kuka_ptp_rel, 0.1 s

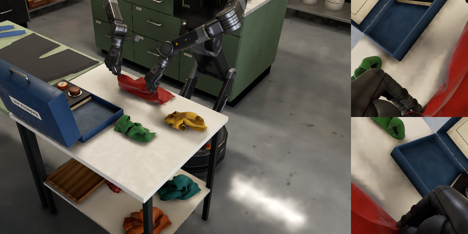R joints 91 36 -113 92 66 -45 48, 531 -143 100, -13 -4 -99, 93 35 -14, 0, tips 18 46 124, 26 50 126, 6 43 124, -10 43 56, -22 42 51. L joints 97 24 -125 93 61 -41 68, 510 77 83, -12 4 -99, -93 34 13, 0, tips 15 -39 125, 25 -50 126, 6 -48 125, -10 -43 56, -22 -42 51. Torso joints 351. Base. Camera 1643 998 1044, -65 -45 -61, -59 81 3

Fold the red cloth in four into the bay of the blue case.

R: PTP_REL {A1 -1.31, A2 -2.16, A3 0.49, A4 -4.99, A5 3.08, A6 0.36, A7 -4.03}
L: PTP_REL {A1 -1.22, A2 -1.49, A3 0.19, A4 -4.31, A5 3.79, A6 0.83, A7 -4.33}
